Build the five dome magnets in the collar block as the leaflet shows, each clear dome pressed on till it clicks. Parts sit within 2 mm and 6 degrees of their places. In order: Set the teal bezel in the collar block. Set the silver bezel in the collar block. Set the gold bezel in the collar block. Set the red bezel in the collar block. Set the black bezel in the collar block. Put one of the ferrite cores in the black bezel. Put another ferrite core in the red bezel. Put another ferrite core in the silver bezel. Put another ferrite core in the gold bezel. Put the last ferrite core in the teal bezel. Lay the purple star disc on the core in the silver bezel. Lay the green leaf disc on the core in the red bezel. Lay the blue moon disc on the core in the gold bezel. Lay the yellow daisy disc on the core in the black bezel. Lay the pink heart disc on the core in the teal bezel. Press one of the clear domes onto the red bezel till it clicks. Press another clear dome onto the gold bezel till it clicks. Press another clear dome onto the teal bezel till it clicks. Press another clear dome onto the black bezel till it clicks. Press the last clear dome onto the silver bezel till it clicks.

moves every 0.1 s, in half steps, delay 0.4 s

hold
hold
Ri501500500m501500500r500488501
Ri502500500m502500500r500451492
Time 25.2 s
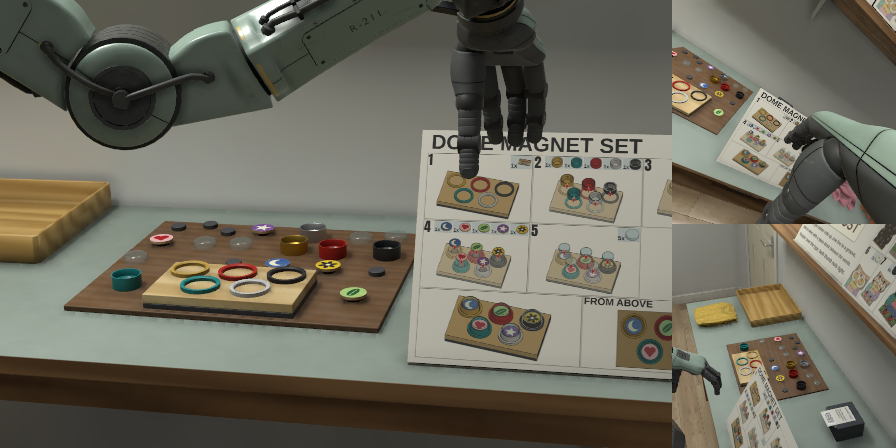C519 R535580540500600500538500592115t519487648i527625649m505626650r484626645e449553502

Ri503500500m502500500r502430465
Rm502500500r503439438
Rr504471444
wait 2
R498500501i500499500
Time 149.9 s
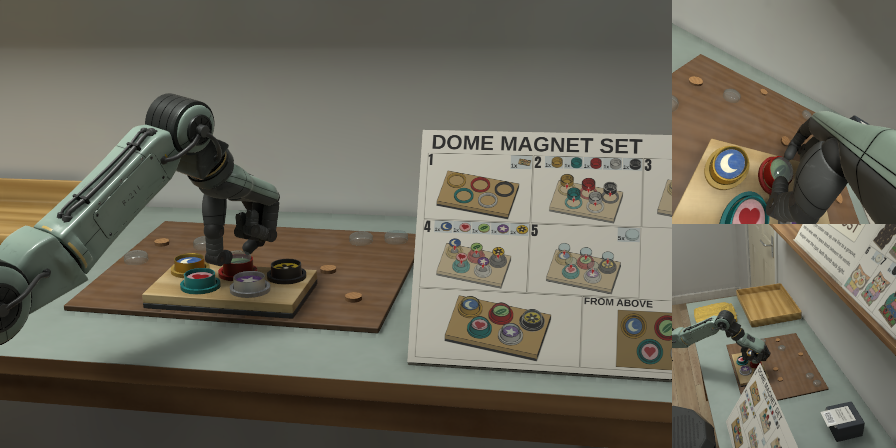C519 R459644631500600500559500581018t523530629i523580631m508554576r487552567e391622548

hold
R500500500t500498500i500501500
Rt500498500i500502500
Rt500497500i499505500m500499506r500498505
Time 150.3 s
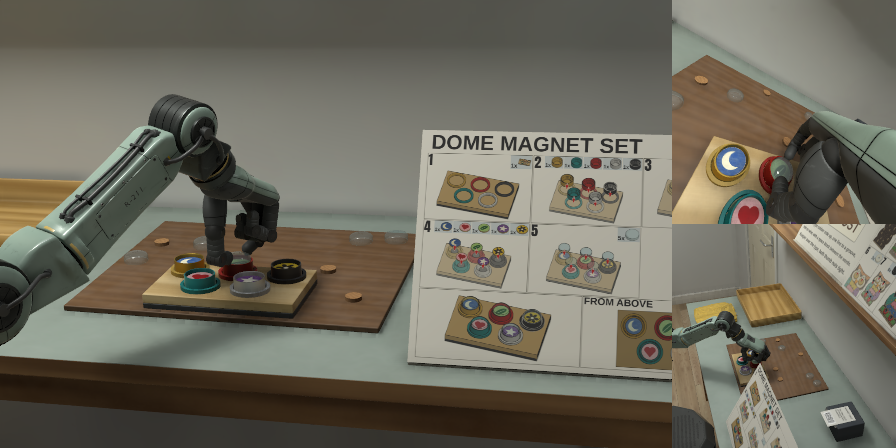C519 R459645632500600500555500583018t523530629i523580631m508554576r487552567e392622548

Rt500498500m500500507r500499506
Rt500500499i500502499m500500507r500499506
R498492505500498500500t500498499i500502499m500500507r500499507
R495484513m500499506
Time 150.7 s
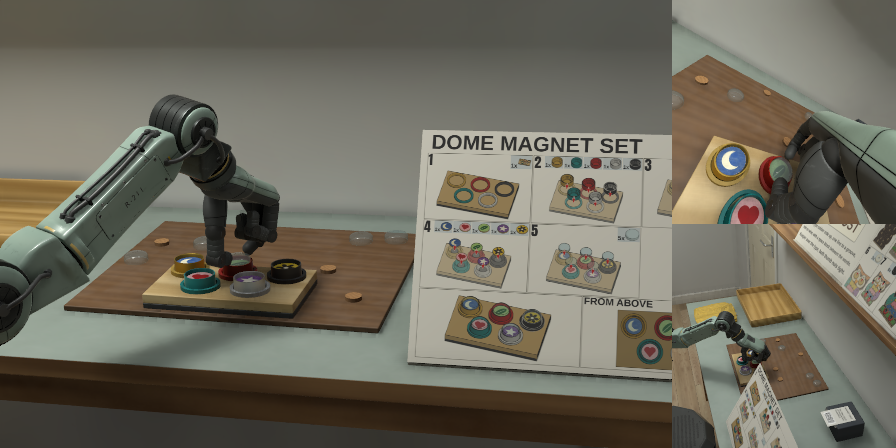C519 R459645632500600500555500583021t523528629i523582631m508554576r487552567e392622548

R484482539500498500500m500499505r500499505
R475486565500496500500
R470492582500496500500
R465500591500496500500
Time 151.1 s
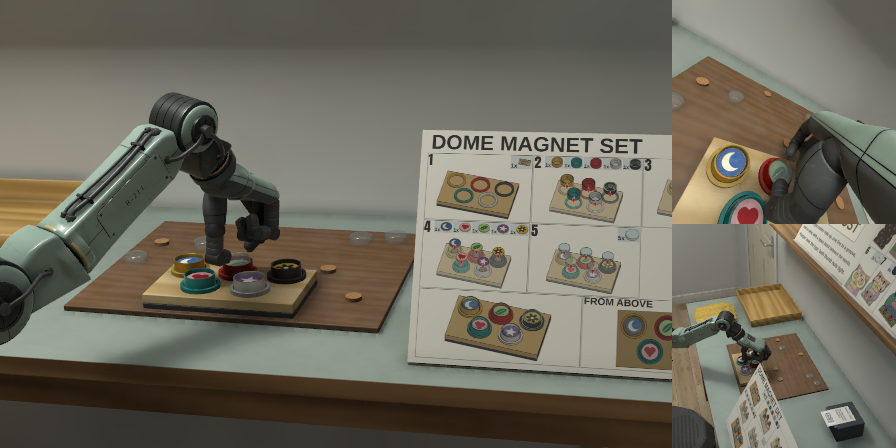C519 R459644632500600500555500584024t522527628i522585630m508554584r487550575e392622548

R463504592500494500500
R463508592502494499500
R465514591503496501500
R467522586503496501500
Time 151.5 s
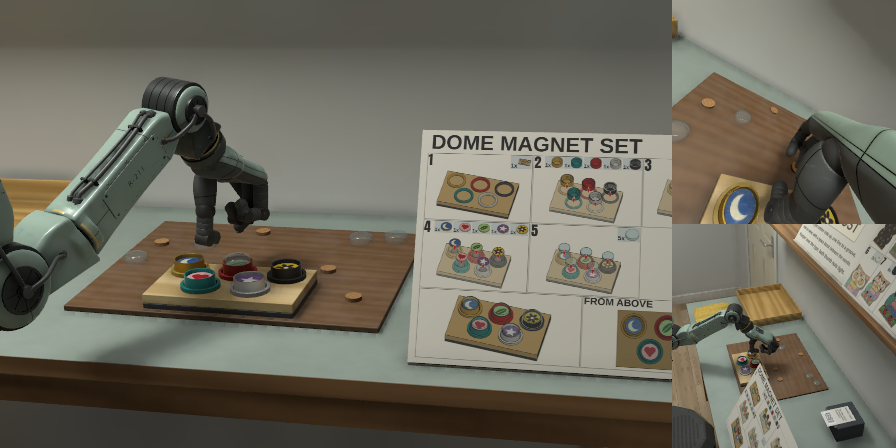C519 R453641647500600499552501585026t522525628i522587630m508553589r487549580e395621556

R473528570502496499500
R480532550
R488528527
R498520510
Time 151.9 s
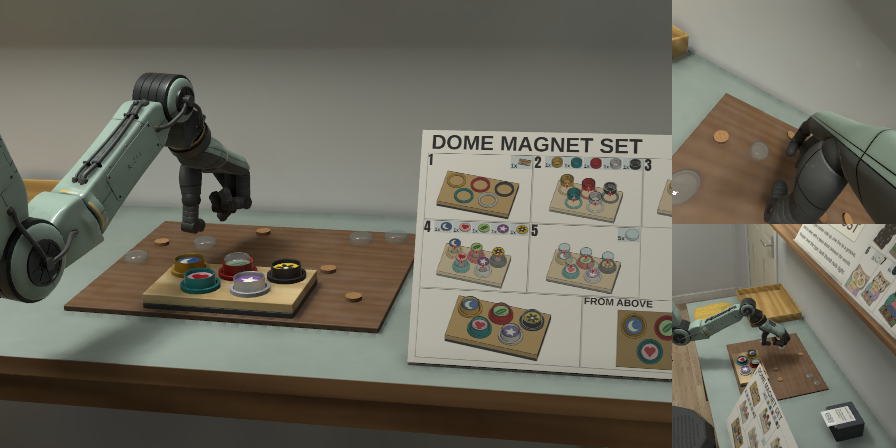C519 R445644668500600499549501587026t522525628i522587630m508553589r487549580e397617567

R501512502502498499500
R500504500
hold
hold
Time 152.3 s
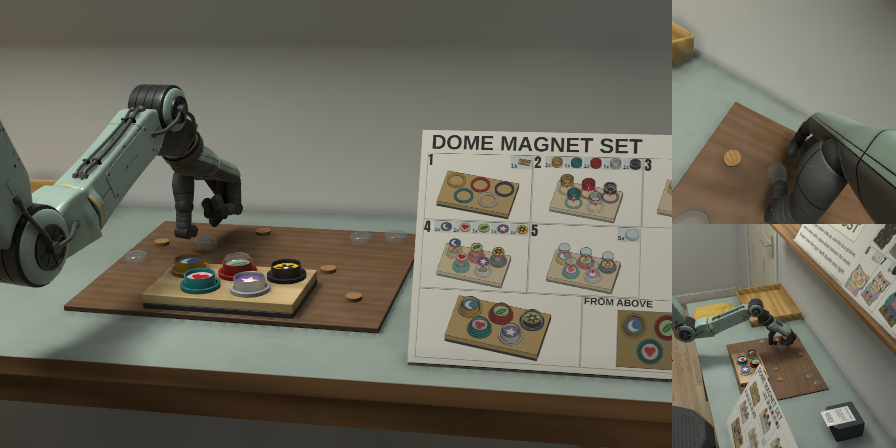C519 R441650677500600499548501588026t522525628i522587630m508553589r487549580e397615574

R500508500
R502516499t500501500i500499500
R502516499t500505500i501495500
R500510500
R500506500i501495500
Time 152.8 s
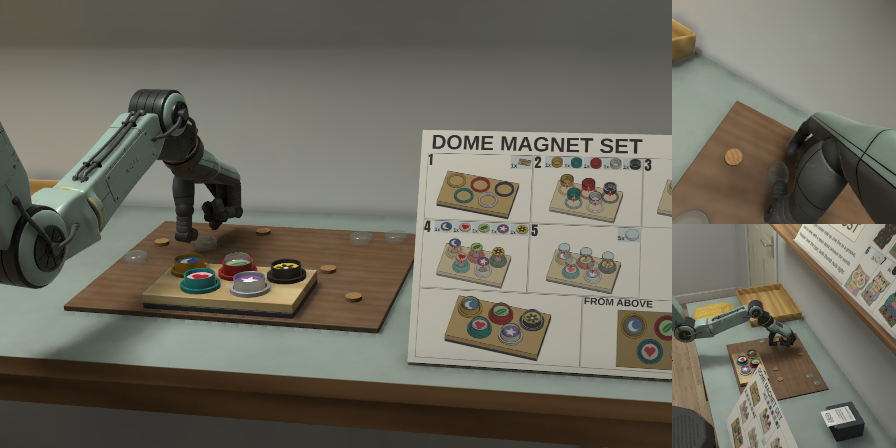C519 R441651678500600500547500588026t522525628i522587630m508553589r487549580e397615573

Rt500503500i500495500
hold
Rt500499500i499500500
Rt500501499i500498499m500500499r500500499
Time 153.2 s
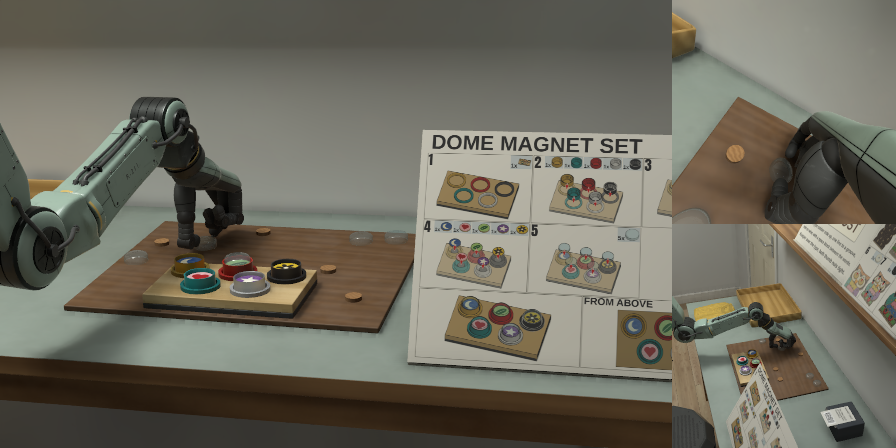C519 R441654678500600500547500588021t522528628i523583630m508553589r487549580e397616573

Rt500504499i501495498m500500496r500500496
R500498500t500507498i501492497
R499484498m500500496r500500496
R499468492i501491497m500500496r500500497
R499452468t500507497m500500496r500500497
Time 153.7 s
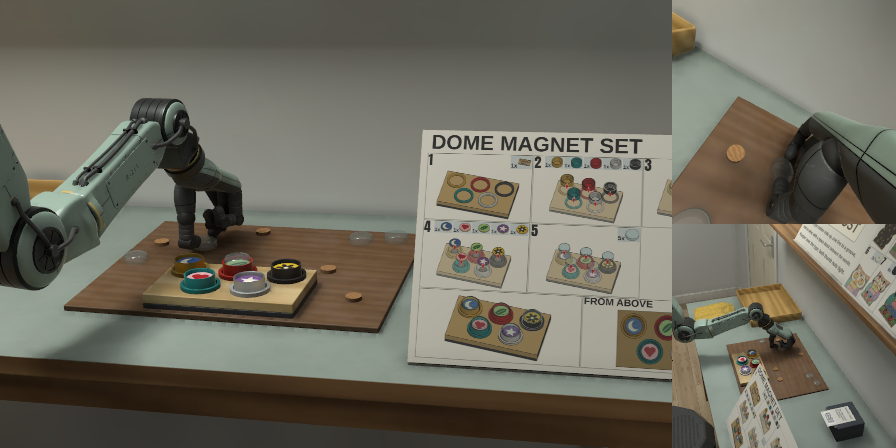C519 R441654678500600500547500588018t522529628i523580630m508553589r487549580e397616572

R499444442m500500496r500500497
R499452416m500500496r500501497
R499468400
R498482394499500503500m500500497r500501497
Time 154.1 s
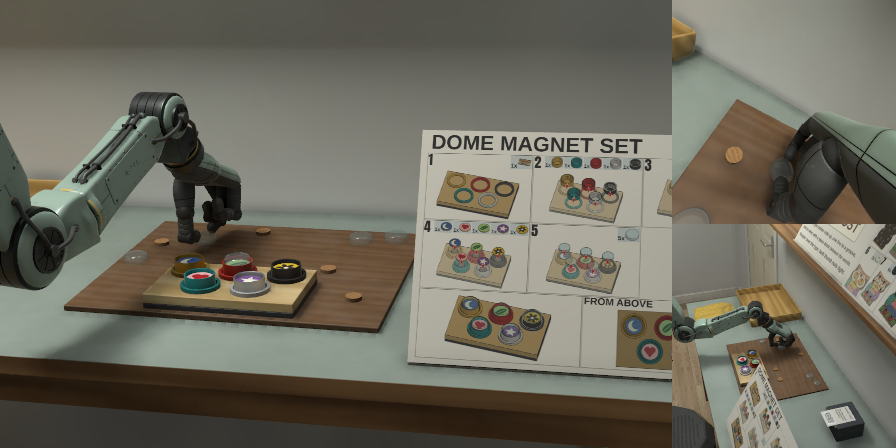C519 R441651677500600500547500588017t522530629i523580630m508553584r487549575e397616572

R497492397
R498502408m500501498r500501497
R498510425
R500514450
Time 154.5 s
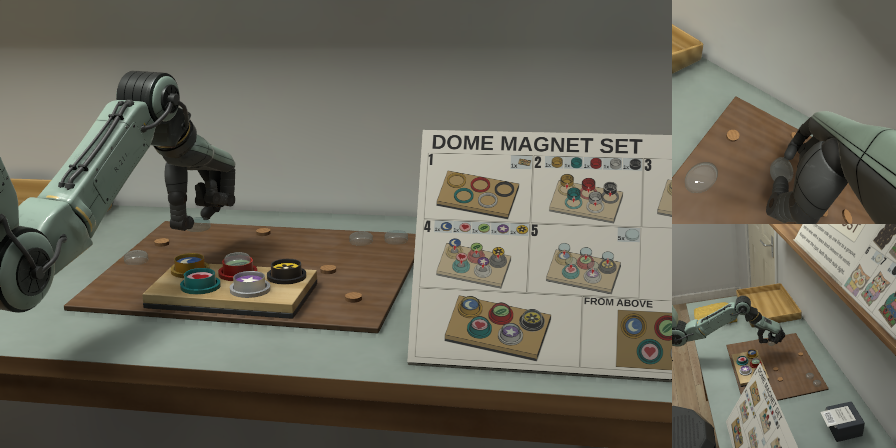C519 R441641660501600501547499588017t522530629i523581631m508553579r487550571e394620562

R500514474
R500508489
hold
hold
